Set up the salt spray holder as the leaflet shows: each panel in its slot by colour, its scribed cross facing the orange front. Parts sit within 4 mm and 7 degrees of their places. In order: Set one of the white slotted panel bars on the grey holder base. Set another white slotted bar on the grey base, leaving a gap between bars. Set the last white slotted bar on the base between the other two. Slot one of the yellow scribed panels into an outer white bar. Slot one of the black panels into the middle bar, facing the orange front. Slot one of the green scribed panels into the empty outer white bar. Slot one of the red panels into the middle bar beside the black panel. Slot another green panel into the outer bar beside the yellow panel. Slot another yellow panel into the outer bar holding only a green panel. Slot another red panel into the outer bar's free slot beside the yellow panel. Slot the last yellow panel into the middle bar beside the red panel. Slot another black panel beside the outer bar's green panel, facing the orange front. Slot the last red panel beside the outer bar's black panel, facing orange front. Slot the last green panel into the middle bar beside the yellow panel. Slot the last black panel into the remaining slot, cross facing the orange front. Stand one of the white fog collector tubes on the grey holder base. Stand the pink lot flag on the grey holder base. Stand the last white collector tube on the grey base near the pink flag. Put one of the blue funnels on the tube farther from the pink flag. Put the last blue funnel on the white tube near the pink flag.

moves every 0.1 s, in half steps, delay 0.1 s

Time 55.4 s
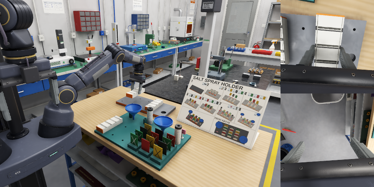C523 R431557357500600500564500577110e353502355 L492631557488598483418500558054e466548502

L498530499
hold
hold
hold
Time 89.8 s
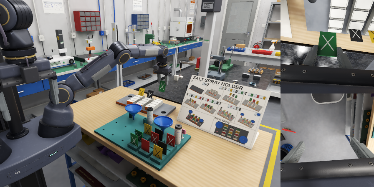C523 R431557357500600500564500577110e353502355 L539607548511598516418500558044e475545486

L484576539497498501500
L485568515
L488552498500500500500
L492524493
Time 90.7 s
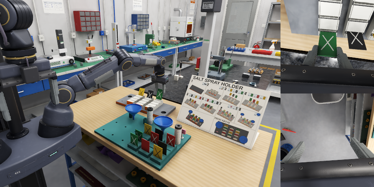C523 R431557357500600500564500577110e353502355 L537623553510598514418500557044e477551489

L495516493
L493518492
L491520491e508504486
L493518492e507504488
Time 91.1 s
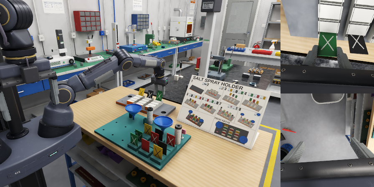C523 R431557357500600500564500577110e353502355 L536627551510598514418500557044e478551487

hold
hold
hold
L496500500500500500511
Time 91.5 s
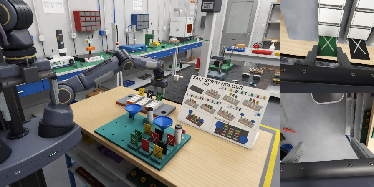C523 R431557357499600500564500577110e353502355 L536629550510598514418500557044e478551486

hold
hold
hold
L501484503
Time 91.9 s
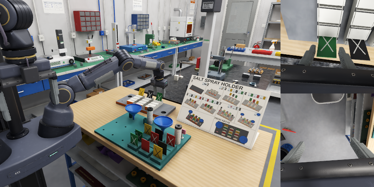C523 R431557357499600500564500577110e353502355 L535629551510598514418500557055e478551486

L506462510
L508438502
L503422477503500499500
L498426440504502497500
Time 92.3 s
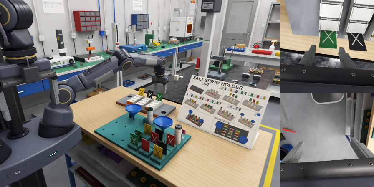C523 R431557357499600500564500577110e353502355 L537621551510598515418500557055e477551487

L489444403504502497500
L482468381504502497500
L478482377504502497500
L478490377504502497500
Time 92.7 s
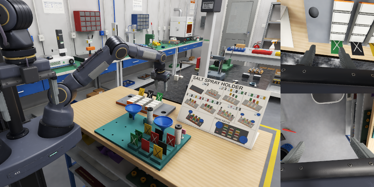C523 R431557357499600500564500577110e353502355 L535611527513598518419500559055e470529468

L477494374504502497500
L476496376504502497500
L475496373504502497500e455458435
L476498376504502497500
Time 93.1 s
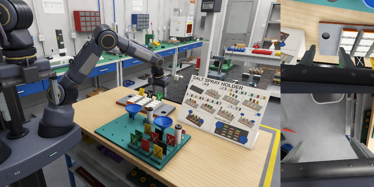C523 R431557357499600500564500577110e353502355 L531610504515597520420500560055e462519458

L476498371504502497500
L477498374504502497500
L476498376504502497500
L476502376504504497500
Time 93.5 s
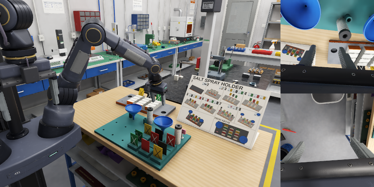C523 R431557357499600500564500577110e353502355 L526610478518596523421500561055e453513445

L478504381
L478506384504502497500
L480512389
L481520397504502497500
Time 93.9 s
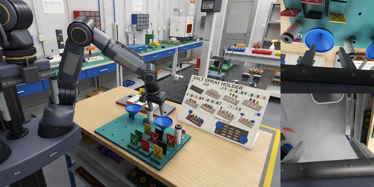C523 R431557357499600500564500577110e353502355 L522612450520595526422500562055e445512428

L481530408
L484536428501502498500
L491538459
L496530482
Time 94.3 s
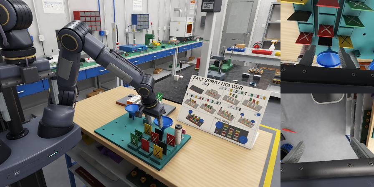C523 R431557357500600500564500577110e353502355 L519618435522594527422500563055e443515419

hold
L497502501
hold
hold
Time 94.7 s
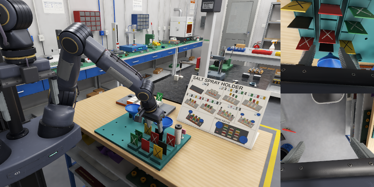C523 R431557357500600500564500577110e353502355 L519621434522594527422500563055e445517417

L499516502
L499536502
L497544501
L498538499
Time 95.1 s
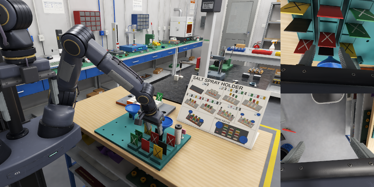C523 R431557357500600500564500577110e353502355 L519626434522594527423500563055e447518416

L498526499
L499516502500500500460
L499506502500500500460
L498500499500500500460
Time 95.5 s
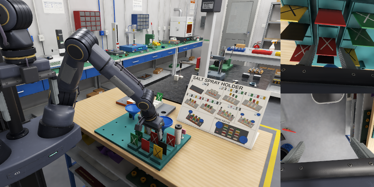C523 R431557357500600500564500577110e353502355 L519631434521594527422500563055e450522414

hold
L497498501500500500460
L497498501500500500490
L499496502500500500490
L497478501501500498490
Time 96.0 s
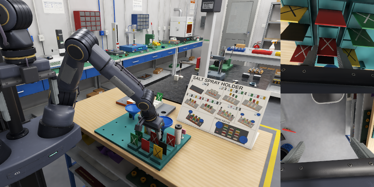C523 R431557357500600500564500577110e353502355 L519631434521594527422500563044e450522413

L498454504
L497426510498500499500
L498408521
L499400549496500503500
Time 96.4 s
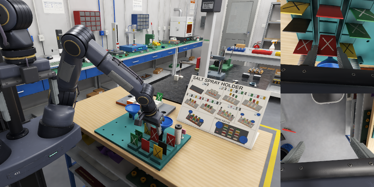C523 R431557357500600500564500577110e353502355 L519620435522594526422501563044e443515419

L500404580495498504500
L499424608494498506500
L500446623494498506500e498478583
L499468633493498505500e510488578
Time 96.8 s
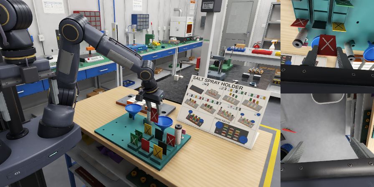C523 R431557357500600500564500577110e353502355 L519604449519595523422501563044e440508433

L500480632493498505500
L499490633493498505500
L500494632493498505500
L499496638492496507500
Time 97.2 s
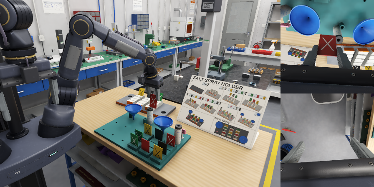C523 R431557357500600500564500577110e353502355 L519599477515597518421501562044e443507449

L499498633492498507500
L499500633493498505500
L499498633493498505500
L498498635493498505500
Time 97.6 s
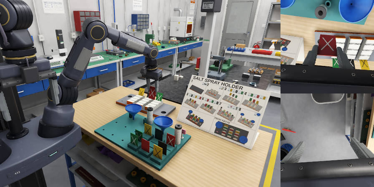C523 R431557357500600500564500577110e353502355 L520599506509599512420501560044e453513459

L495502636493498505500
L494510629493496505500
L494518626493496505500
L490534615493498505500
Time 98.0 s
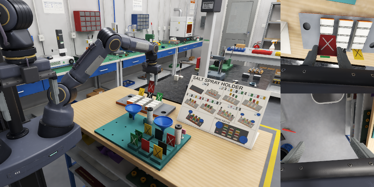C523 R431557357500600500564500577110e353502355 L520601537504600505419500559044e468531478

L486548602495498504500
L482566572496498503500
L480578546497498501500
L482570517
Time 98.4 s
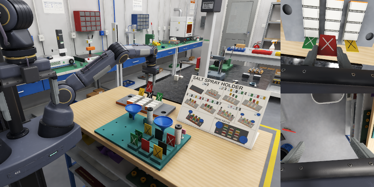C523 R431557357500600500564500577110e353502355 L517613555501600500418500558044e472546492

L484556500
L492526493500500500500
hold
hold
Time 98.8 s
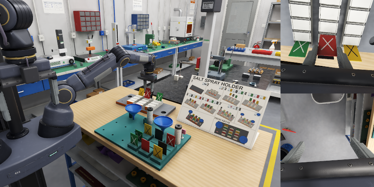C523 R431557357500600500564500577110e353502355 L515623556501600500418501557044e473547492

hold
L496504495502500501500
L497510494
L495516493
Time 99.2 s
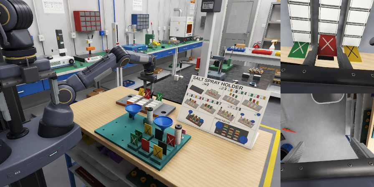C523 R431557357500600500564500577110e353502355 L515624556500600501418500557044e473547491

L493518492e509506491
L493522492
L493520492
L493510496
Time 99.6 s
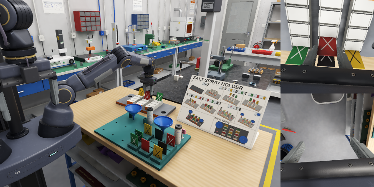C523 R431557357499600500564500577110e353502355 L514629554500600501418500557044e475548490

hold
hold
L496500498500500500511
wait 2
L497500501
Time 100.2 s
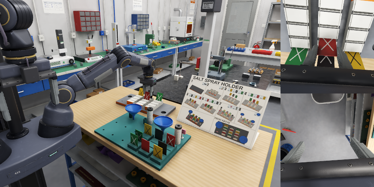C523 R431557357500600500564500577110e353502355 L514629554500600501418500557044e474548489

hold
hold
L497494501
L502474505
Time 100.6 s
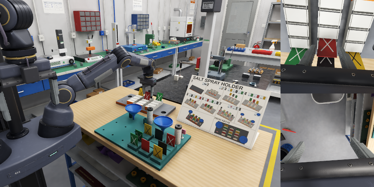C523 R431557357499600500564500577110e353502355 L514629554500600501418500557055e475548490

L507450508
L507430488503500499500
L504422459504502497500
L496434418506502494500
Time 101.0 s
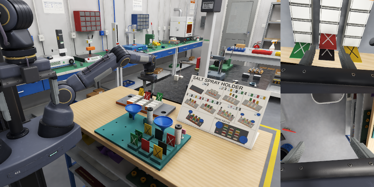C523 R431556358499600500564500577110e353502355 L516619553501600502418500557055e472541486

L487458393508502493500
L482476377508502493500
L479486378507502495500
L480494378507502495500
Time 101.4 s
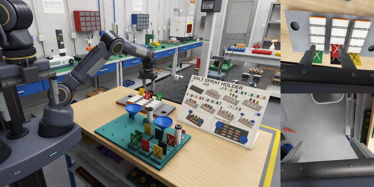C523 R431557357499600500564500577110e353502355 L514611531506600507419500559055e462521468

L480496373507502495500e435440440
L478498372507502495500e433450448
L478498372507502495500e433456455
L480498373507502495500e437464461
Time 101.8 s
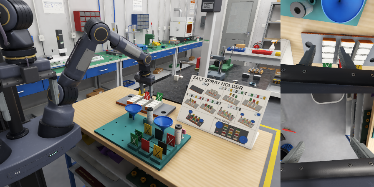C523 R431557357499600500564500577110e353502355 L510610504510599513420500560055e448510457

L481498374507504495500e445472459
L480498376506504494500e453480448
L480498376506502494500e460486435
L480500378507502495500
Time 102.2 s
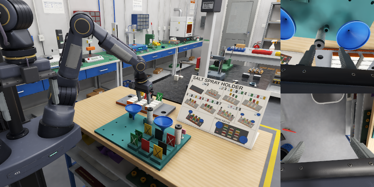C523 R431557357499600500564500577110e353502355 L506610482514597518421500561055e439506450

L479504379507502495500
L481510388507502495500
L482516390507502495500
L484524403506502494500
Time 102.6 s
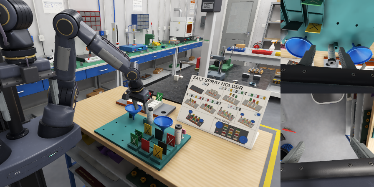C523 R431557357499600500564500577110e353502355 L503611456518596523422500562055e432505433

L485534415505502496500
L489538444
L493536471
L496522491
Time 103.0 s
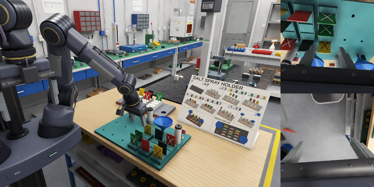C523 R431557357500600500564500577110e353502355 L500618439521594527422500563055e430510418

L496508498
L497500501
hold
L500500500
